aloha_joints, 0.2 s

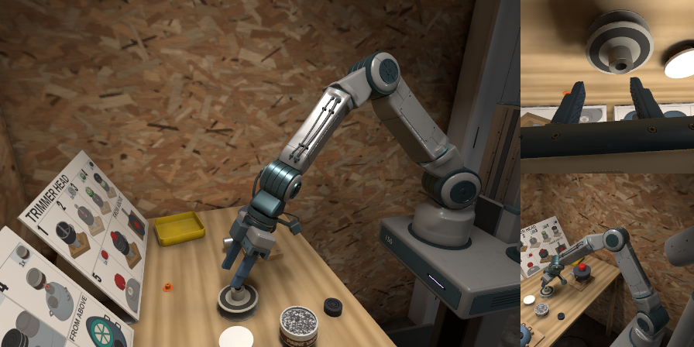R joints 13 38 31 99 -48 24 38, 685 111 917, 48 9 -87, -18 98 0, 54. Torso joints 477. Base. Camera 742 654 1341, -20 -92 -34, -98 21 0
[0.220, 0.655, 0.546, 1.730, -0.835, 0.418, 0.670, 0.49, 0.477, 0.000, 0.000, 0.000]

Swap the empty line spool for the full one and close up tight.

[0.203, 0.652, 0.529, 1.753, -0.850, 0.392, 0.687, 0.49, 0.477, 0.000, 0.000, 0.000]
